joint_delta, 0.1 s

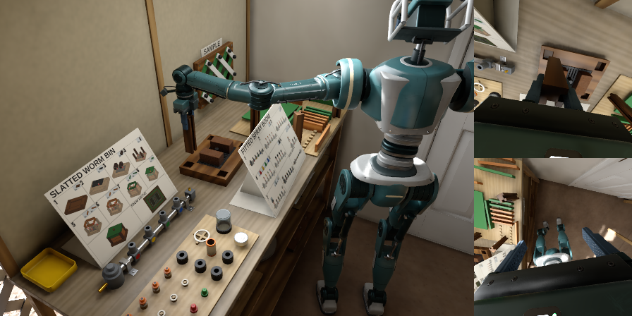R joints 143 25 -112 88 -43 97 -124, 404 -103 1332, 0 0 -100, 0 -100 0, 110. L joints 91 113 -83 46 -96 96 1, 40 805 1081, 0 -1 -100, 93 -36 0, 36. Torso joints 486. Base. Camera -1196 510 1835, 80 7 -59, 7 -100 -1

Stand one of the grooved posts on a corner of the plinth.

R501499500498500502499500 L509484481440499485463464 B500500500
